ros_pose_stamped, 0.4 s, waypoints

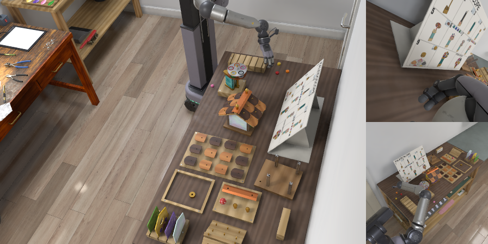R 582 -323 110, -1 -1 -100, 71 -70 0, 28, tips 13 19 104, 20 60 105, 5 59 105, -8 33 55. Base. Camera 1224 -1727 1527, -45 46 -77, 81 57 -13
pose: {position: {x: 0.5821, y: -0.3231, z: 0.1099}, orientation: {x: 0.922, y: 0.387, z: -0.006, w: 0.003}}
gripper: {position: 0.0277}
thumb: {thumb_x: 0.0129, thumb_y: 0.0192, thumb_z: 0.1043}
index: {index_x: 0.0201, index_y: 0.0595, index_z: 0.1050}
middle: {middle_x: 0.0049, middle_y: 0.0594, middle_z: 0.1052}
ring: {ring_x: -0.0081, ring_y: 0.0335, ring_z: 0.0554}
base: {forward: 0.0000, left: 0.0000, turn_left: 0.000}

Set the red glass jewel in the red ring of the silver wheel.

pose: {position: {x: 0.6143, y: -0.2677, z: 0.0455}, orientation: {x: 0.971, y: 0.238, z: 0.001, w: 0.000}}
gripper: {position: 0.0282}
thumb: {thumb_x: 0.0130, thumb_y: 0.0193, thumb_z: 0.1043}
index: {index_x: 0.0201, index_y: 0.0600, index_z: 0.1050}
middle: {middle_x: 0.0049, middle_y: 0.0593, middle_z: 0.1052}
ring: {ring_x: -0.0081, ring_y: 0.0335, ring_z: 0.0555}
base: {forward: -0.0001, left: -0.0002, turn_left: 0.000}
